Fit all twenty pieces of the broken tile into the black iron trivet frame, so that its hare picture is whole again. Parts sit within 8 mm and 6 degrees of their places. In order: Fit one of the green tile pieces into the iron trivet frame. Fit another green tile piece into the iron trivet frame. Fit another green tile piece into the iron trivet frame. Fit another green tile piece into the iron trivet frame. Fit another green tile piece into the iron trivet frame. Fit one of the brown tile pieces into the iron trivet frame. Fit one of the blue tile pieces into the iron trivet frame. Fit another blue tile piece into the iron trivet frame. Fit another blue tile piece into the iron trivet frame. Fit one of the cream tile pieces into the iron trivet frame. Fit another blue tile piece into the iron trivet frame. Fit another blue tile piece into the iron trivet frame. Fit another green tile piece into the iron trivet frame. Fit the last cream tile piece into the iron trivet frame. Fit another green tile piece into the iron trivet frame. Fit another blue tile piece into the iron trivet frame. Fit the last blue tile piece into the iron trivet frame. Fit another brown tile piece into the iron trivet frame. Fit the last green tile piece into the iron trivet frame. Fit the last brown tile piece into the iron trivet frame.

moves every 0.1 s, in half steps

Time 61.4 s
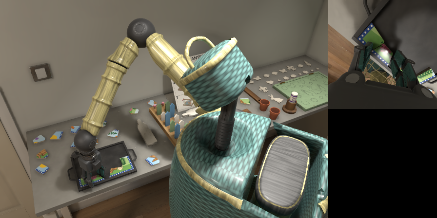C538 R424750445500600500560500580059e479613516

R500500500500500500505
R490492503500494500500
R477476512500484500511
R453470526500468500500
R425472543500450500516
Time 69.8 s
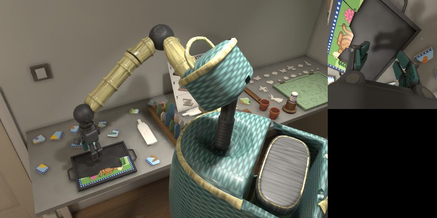C538 R415744481500600499433501574073e499631546

R434500592503468501500
R432500593503468501500
R432500593501470502500
R433498594501470502500
R435500593501468502500
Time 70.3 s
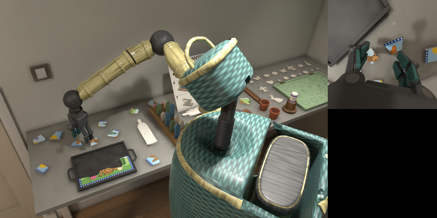C538 R397743507500600499414501552073e500640550

R432500593501468502500
R432502593501468502500
R432500593503468501500
R445504578503474501500
R459510555501480502500
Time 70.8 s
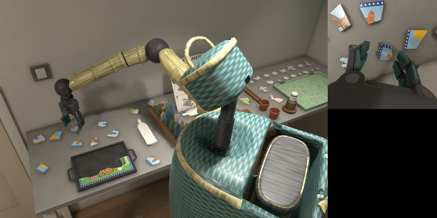C538 R381744531501600499404501526073e494649549

R474508530501488502500
R490504511
hold
hold
hold
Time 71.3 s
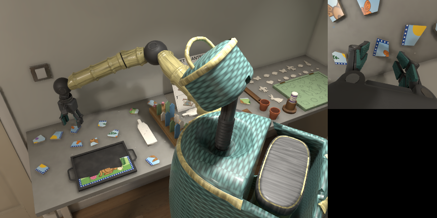C538 R379745533500600500403500523073e492652548

R499500498
R499504498500500500492
R500516500
R498530501500502500500
R498538501
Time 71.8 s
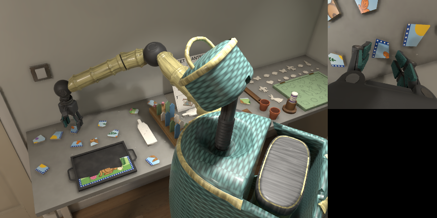C538 R378750533500600500403500524065e491654548

R500536500
R502526499
R501514497
R499506498
hold
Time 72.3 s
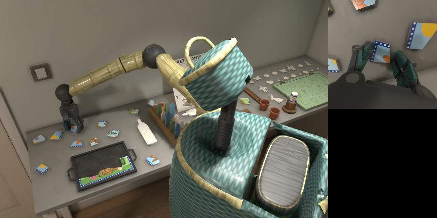C538 R379755533500600500403500524065e490657548

hold
R502500499500500500479
hold
hold
hold
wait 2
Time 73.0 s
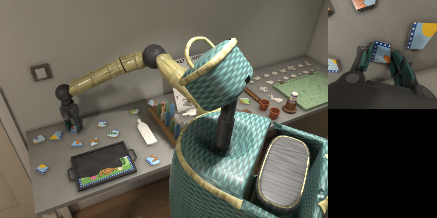C538 R379755533500600500403500524052e490657548

R501476495500504500500
R503456486501514502490
R511448468501538502500
R520456448500560500500
R523470437499572498500
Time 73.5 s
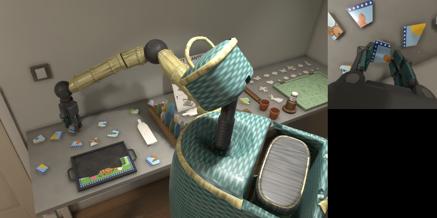C538 R381746527499600500413499549051e493649548

R523484437499576498500
R523494437499578498500
R523496434500578500500
R523498434500578500500
R523498434500578500500
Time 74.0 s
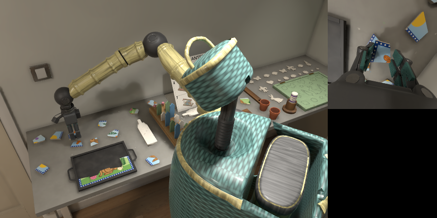C538 R387744509499600501467499594051e492638544

R523500434499578498500
R523498434500576500500
R524500436500578500500
R523498434498578501500
R523500434498578501500
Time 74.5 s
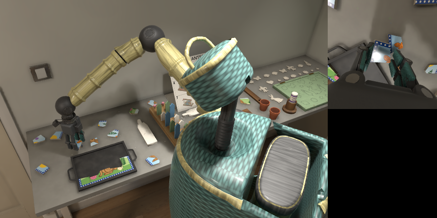C538 R393744492499600500538500592051e489627536

R524504436500578500500
R524510436499578498500
R523514437499574498500
R516516450500560500500
R512516467500542500500
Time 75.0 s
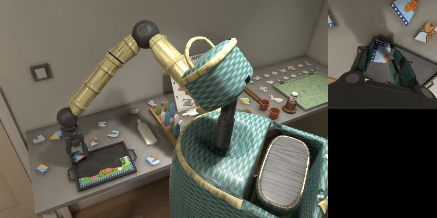C538 R399747476500600500588500548051e483618524

R507510481500522500500
hold
hold
hold
hold
R499502498
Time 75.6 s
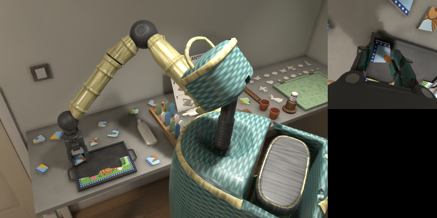C538 R400748473500600500592500540051e481617521

R499504498
R499508498
R499510498
R497506499
R494502501
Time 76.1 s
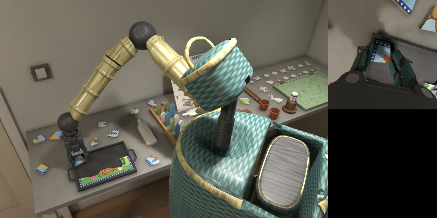C538 R399750473500600500592500540051e480618521

hold
R498500501
hold
hold
R500500500498500501510
R500498500498500501515
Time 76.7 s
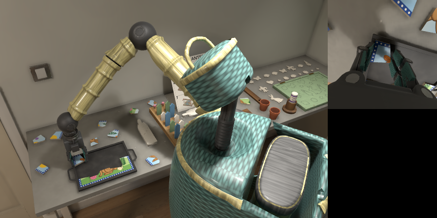C538 R399750473500600500592500540058e480618521

R497486514500508500500
R491474531500520500507
R483470560500536500500
R475476586500550500507
R470488600500560500500
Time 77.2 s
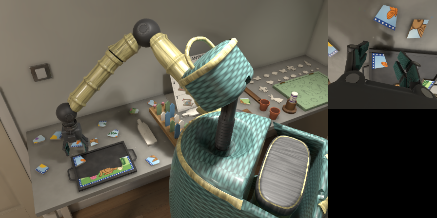C538 R395745486500600500599501515081e485616525

R470498598500560500500
R477504577502546499500
R485510552502530499500
R492508526500516500500
hold
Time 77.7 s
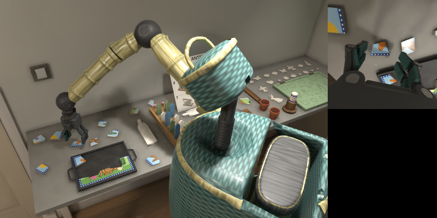C538 R390746504500600499598500479081e485619528

hold
hold
hold
hold
R499514498503500501492
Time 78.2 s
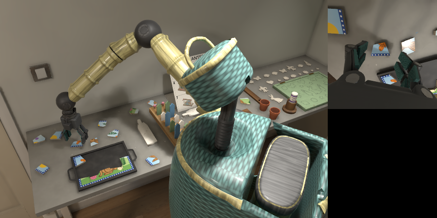C538 R390746504500600499598500478081e485619527

R498530497
R498538497
R499536498
R502526499
R502516499
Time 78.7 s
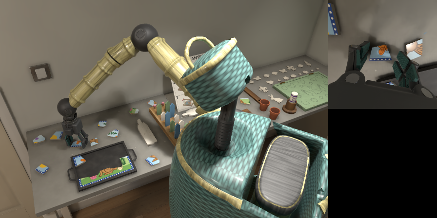C538 R390754503500600500598500478073e482623527

hold
R500502500
R500500500500500500479
hold
hold
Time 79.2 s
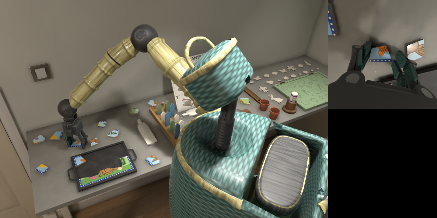C538 R390755503500600500598500478060e481623527

hold
hold
hold
R501478497500492500490
R504458495500480500500
R510456489500454500500
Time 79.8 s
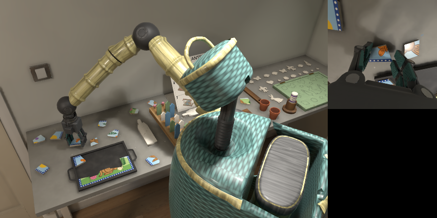C538 R391750503500600501599500489059e484621527

R513470483499428498500
R514484480499416498500
R514490480500414500500
R514490480500416500500
R515488479500414500500
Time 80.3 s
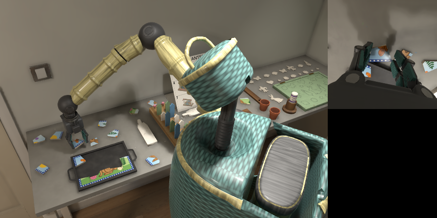C538 R394746498500600500583500556059e489624534

R515490479499414498500
R514492480499414498500
R514496480500414500500
R515496479498414501500
R518498480499414498500
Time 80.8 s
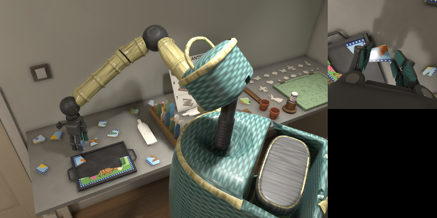C538 R398744493500600500516500599059e492629540

R515500482500414500500
R514502480500414500500
R515506479500414500500
R515506479500414500500
R515506479499414498500
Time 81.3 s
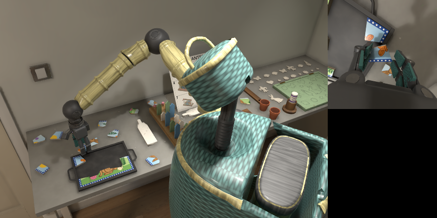C538 R402745487500600500439500579059e494635544

R515506479499414498500
R514508480500414500500
R514508480500414500500
R514508480500418500500
R511510484500434500500
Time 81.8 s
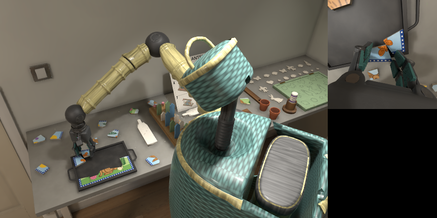C538 R406747482500600500400500506059e494640546

R510510489500452500500
R506506494500476500500
R501502497500492500500
hold
hold
hold
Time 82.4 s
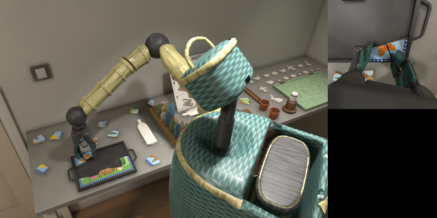C538 R407748480500600500401500489059e494642547

R502502499
R503504501
R502508499
R500510500
R496508500
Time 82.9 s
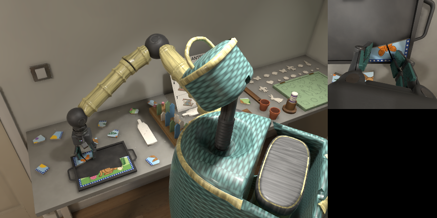C538 R407750481500600500401500489059e494643547

R491502501
hold
hold
R500500500
hold
R500500500500500500510
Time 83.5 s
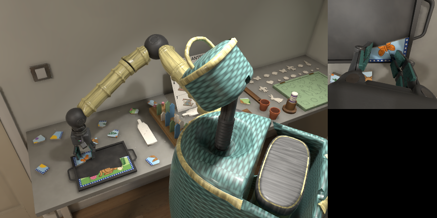C538 R406751481500600500401500489059e493643547

R499498498500500500508
hold
hold
R500500500500502500500
R493490497500512500500
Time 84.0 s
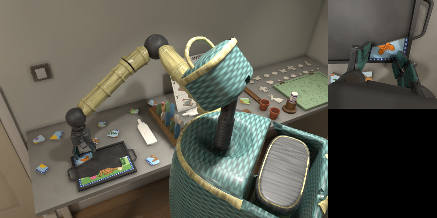C538 R406750481500600500400500491067e493643547

R481478493500524500496
R461472486500548500500
R443474479500572500500
R434480477500582500500
R434488477500586500500
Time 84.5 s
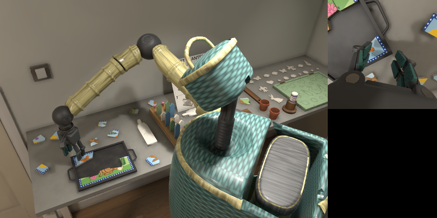C538 R393744476500600500411500547064e485639539

R434494477500586500500
R433498475501586502500
R433498475501584502500
R434498477501584502500
R434498477500586500500
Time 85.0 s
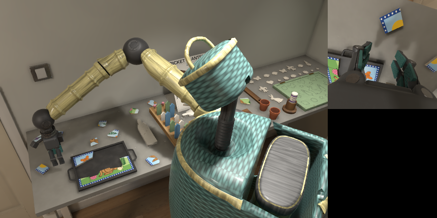C538 R375743470500600500472500596064e472637524

R434498477500586500500
R434500477501586502500
R436500476501584502500
R448502480501568502500
R464508487501548502500e475500459
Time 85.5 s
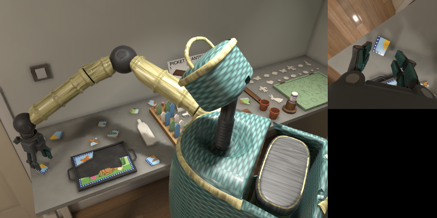C538 R360744465501600500539500592064e460638508

R481508495501526502500
hold
R500500500
hold
R502500499500500500491
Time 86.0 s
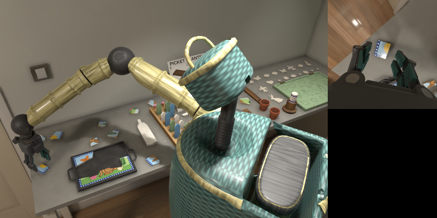C538 R357745464500600500550500587064e458638505

R501514497
R501530497
R501538497
R500538500
R500528500
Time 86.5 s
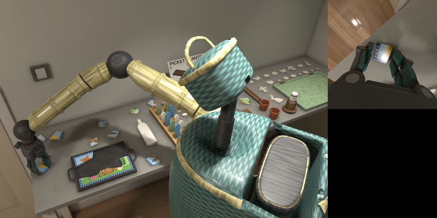C538 R357753464500600500550500587055e457642505

R500518500
hold
hold
R502500499500500500479
hold
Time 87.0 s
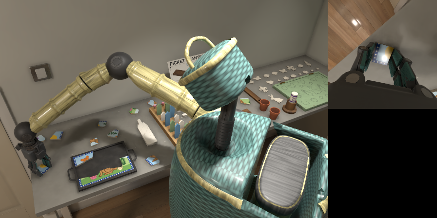C538 R357755464500600500550500587042e456644505

hold
hold
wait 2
R505476501500494500490
R518452506500484500500
R551444518500458500500
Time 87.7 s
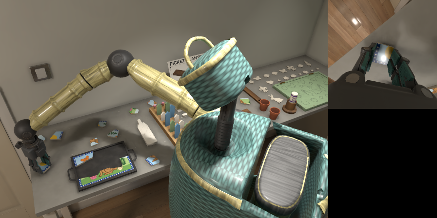C538 R359750464500600500545500589041e458640507

R584454531500434500500
R603474538500420500500
R606488539499414498500
R607498538499412498500
R607500538501410497500
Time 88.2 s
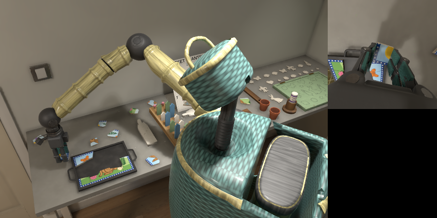C538 R385743473499600500474499597041e478633529

R610500538501410497500
R610500538501412497500
R607500538501412497500
R607500538501410497500
R610502538501410497500
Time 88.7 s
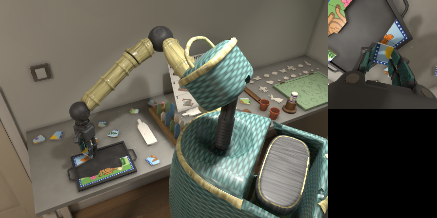C538 R414743484499600500411499546041e501633548

R610504538501412497500
R608508539501412497500
R605514537501414497500
R586520530501430497500
R559524520501452497500
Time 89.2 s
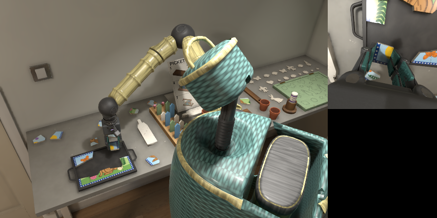C538 R441746493499600500404499471041e526638562

R530516510501474497500
hold
hold
hold
R500502500
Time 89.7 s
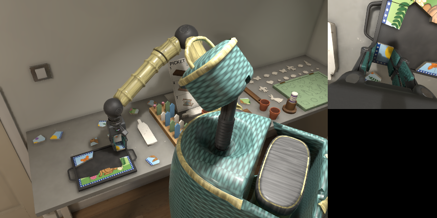C538 R445748495500600500408500460041e529639563

hold
R499506498
R499508498
R500510500
R500504504
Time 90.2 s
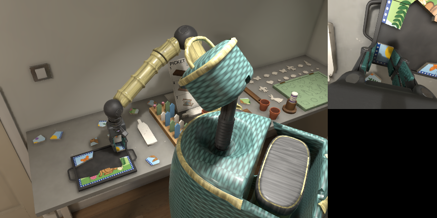C538 R445750495500600500408500460041e528640563

R500500504
hold
R500500500
hold
hold
R500498500500500500510
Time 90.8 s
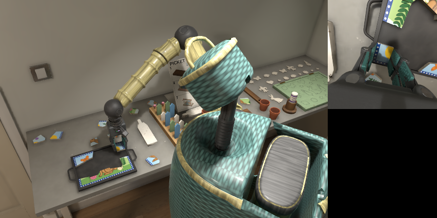C538 R445750495500600500408500460041e528640563

R500498500500500500508
hold
hold
R497496502500502500504
R489482513500504500500
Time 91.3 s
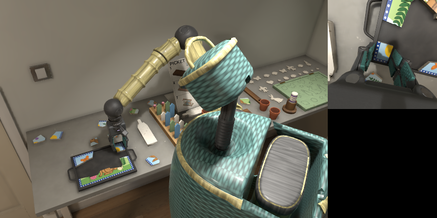C538 R444749496500600500408500461053e529640564

R480472533500508500509
R464470560500516500500
R448478581500522500504
R440488590500524500500
R441496592500524500500
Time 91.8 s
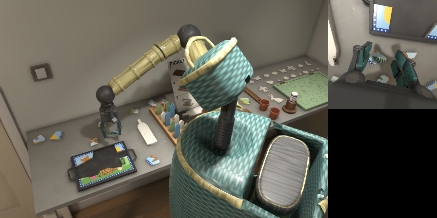C538 R434744513500600500403500475062e532639564

R441498592500524500500
R441498592503524501500e487516501
R441500592503524501500
R447502586501522502500
R458506565501518502500
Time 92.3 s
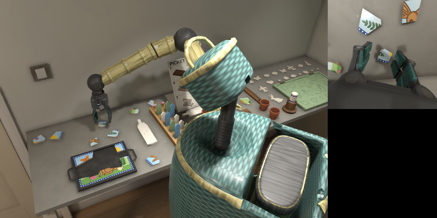C538 R418744540500600499400500499062e528643564

R473508540503512501500
R487506517
hold
hold
hold
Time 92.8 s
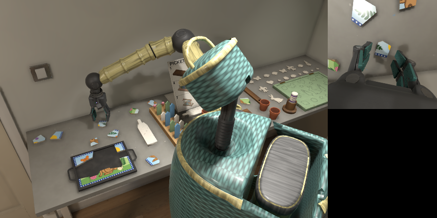C538 R415745543500600500400500503062e525644564

hold
R499516498500500500492
R497532499
R497540499
R500536500
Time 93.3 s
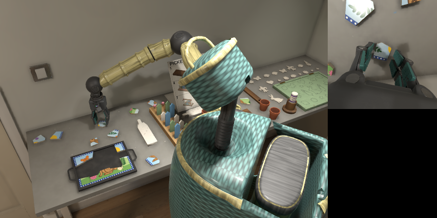C538 R415752543500600500400500502054e524647564

R502526499
R502516499
R499506498
hold
R499498498500500500479
